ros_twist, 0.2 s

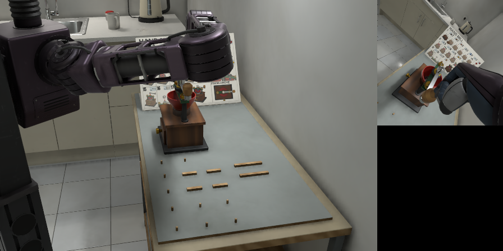R 414 -170 280, -1 0 -100, 57 82 0, 0, tips 19 38 69, 14 42 105, 5 36 63, -8 34 56, -19 33 51. Base. Camera -318 -889 656, 63 62 -46, 70 -72 0

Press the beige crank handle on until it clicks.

twist: {linear: {x: 0.001, y: -0.001, z: -0.046}, angular: {x: 0.00, y: 0.00, z: 0.00}}
gripper: {position: 0.000}
thumb: {thumb_x: -0.006, thumb_y: -0.003, thumb_z: -0.003}
index: {index_x: 0.000, index_y: 0.000, index_z: 0.000}
middle: {middle_x: 0.000, middle_y: 0.000, middle_z: 0.000}
ring: {ring_x: 0.000, ring_y: 0.000, ring_z: 0.000}
little: {little_x: 0.000, little_y: 0.000, little_z: 0.000}
cmd_vel: {linear: {x: 0.000, y: 0.000}, angular: {z: 0.00}}
